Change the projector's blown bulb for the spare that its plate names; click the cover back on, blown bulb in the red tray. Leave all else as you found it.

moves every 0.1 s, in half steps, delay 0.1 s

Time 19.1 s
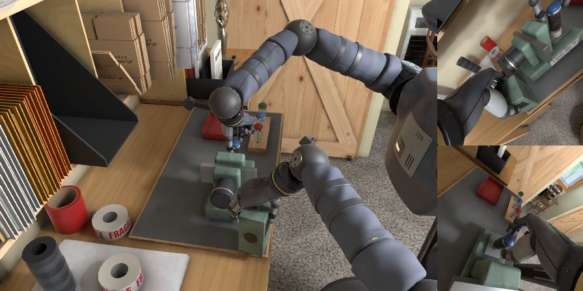C536 R504653455500600500533500594041t515519625i524575626m506575625r490540566l478539560e550588486 L515659394500600500593500464053t515486624i522418625m504418625r488418622l473418609e563612308

hold
hold
Rt500505500i500494500m500495500
hold
Rt500505500i500494500m500495500
Rt500505500i500493500m500495500 Lt503445476l501504501
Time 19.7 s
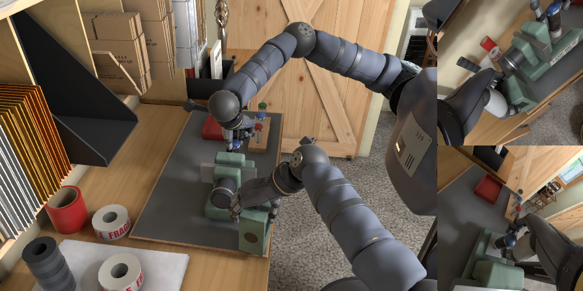C536 R504654455500600500535500593034t515522625i524571626m506572625r490540566l478539560e549589486 L516659394500600500593500464053t515486624i522418625m504418625r488418622l473418609e563612308

Rt499504500i500494500m500495500
Rt499505500i500493500m500495500
Rt499500500i500499499m500495500 Ll501503500
Rt500508498i499494498m500497499r500500499l500500499
Rt502520494i498488496m500492496r500500497l501500497
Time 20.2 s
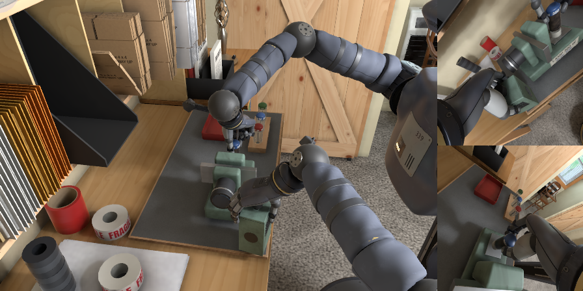C536 R504654455500600500536500593027t515524625i524566626m506566626r490540566l478539560e549589486 L516659394500600500593500464053t515486624i522418625m504418625r488418622l473418609e563612308

Rt503530490i498484495m500488494
Rt502524493i498487496m500490496r500500497
Ri498486496r500500497l501500497
Rt502524492r500500497
Rt502523493r500500497
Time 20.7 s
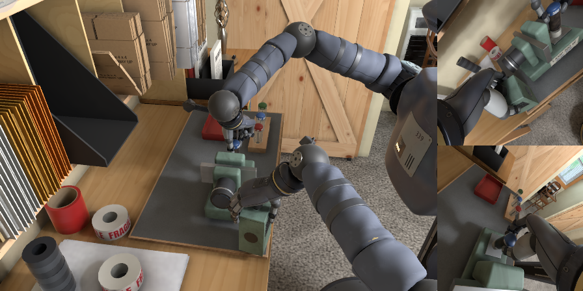C536 R504654455500600500536500593024t515526625i524565626m506565625r490540562l479539556e549589486 L516659394500600500593500464053t515486624i522418625m504418625r488418622l473418609e563612308

Rt502524492r500500497l500500498
R500498500500494500500t503528490i497483495m499488495l500500498
R500498500500466500500t503531488i497482494m499486494r500501497l500500498
R500498502500436502500l500501498
R500498502500412502500m500487494e522466541
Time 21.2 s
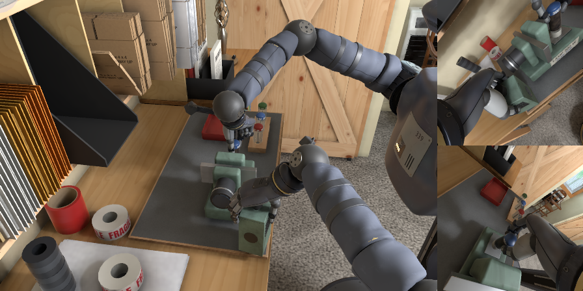C536 R504654455500600500518500598023t518527624i524566626m505565625r491540558l479539553e549588487 L515659394500600500593500464053t515486624i522418625m504418625r488418622l473418609e563612308

R500498502500398500500t498530488i498481493r499501499
R498498502500392500500
R498498500498392500500m500488495r499501499l500501499
R500498500500394500500e535492586 Lt504445476i498533491l501504501
R502498500500394500500
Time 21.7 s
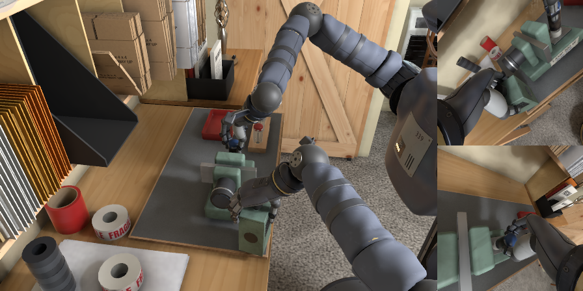C536 R504654455500600500429500570023t515527624i525565625m506565625r490541557l478541551e556582504 L515659394500600500593500464053t515486624i522418625m504418625r488418622l473418609e563612308

R502498500500394500500i496483494r500502499l500501500
R502498500500394500500 Ll502502500
R504498500500402500500e538532578
R504498500498408498500
R502498500498416498500
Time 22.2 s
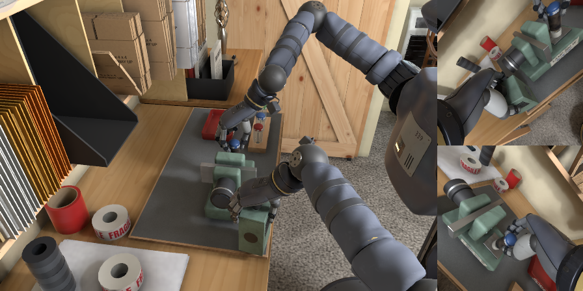C536 R504654455500600501402500479023t514527624i524565626m505566625r490543556l478542551e567587527 L515659394500600500593500464053t515486624i520418625m504418625r487418622l473418609e563612308

R502498500498424500500t503527491i498483495
R502498500498452500500t501513497i499493498m500494498
Rt500499500i500501500m500501500
R502498500500502498500t500498500i499502500m500502500 Li500533492l500502500
R502500500502508500500t500498500i499503500m500503500e500488494
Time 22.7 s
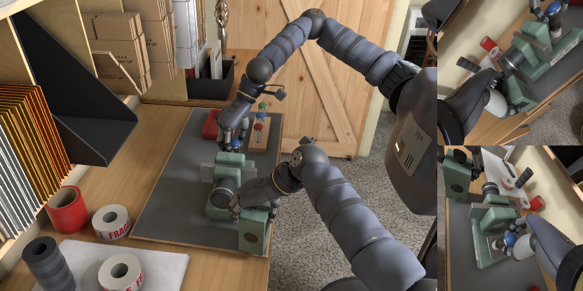C536 R504654455500600500421500438026t514525624i525567626m505567625r490543556l478542551e569595535 L515659394500600500593500464053t515486624i520418625m504418625r487418622l473418609e563612308

R502500500502526500500t500497500i500503500m500503500e501476488
R502500500500550500500t500495500i500506500m500506500r500499502l500499501
R502500500500572500500t500497500i500504500m501505500r500498506l501498505e485482475
R502500500500588500500t501498500m501502500r500499504l500499503
R500500498500598500500t501500500r500497505l501498505
